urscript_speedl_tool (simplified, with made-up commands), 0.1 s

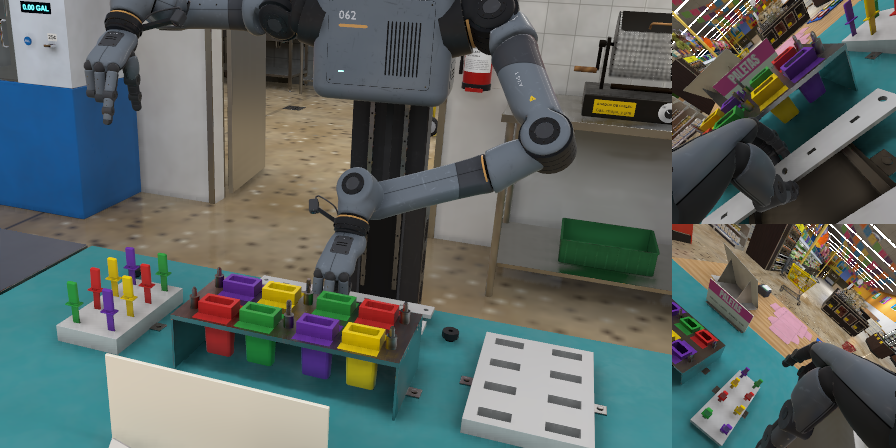R -369 252 1202, 0 100 0, -25 0 -97, 71, tips 17 -13 122, 29 105 124, 6 44 75, -13 40 67. L 11 582 1126, 0 100 0, 31 0 95, 30, tips 16 -24 123, 26 -70 125, 6 -70 125, -13 -42 58. Base. Camera 622, 1 35 94, 100 -4 0

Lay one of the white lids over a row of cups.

right: speedl(in_tool([0.000, 0.000, 0.000, 0.00, 0.00, 0.00]), a=5)
right: rq_move(67)
right: set_thumb([0.000, 0.000, 0.000])
right: set_index([0.000, 0.000, 0.000])
right: set_middle([0.000, 0.000, 0.000])
right: set_ring([0.000, 0.000, 0.000])
left: speedl(in_tool([0.002, -0.026, -0.197, 0.00, 0.00, 0.00]), a=5)
left: rq_move(215)
left: set_thumb([0.000, 0.000, 0.000])
left: set_index([0.000, 0.000, 0.000])
left: set_middle([0.000, 0.000, 0.000])
left: set_ring([0.000, 0.000, 0.000])
set_base([0.000, 0.000, 0.00])
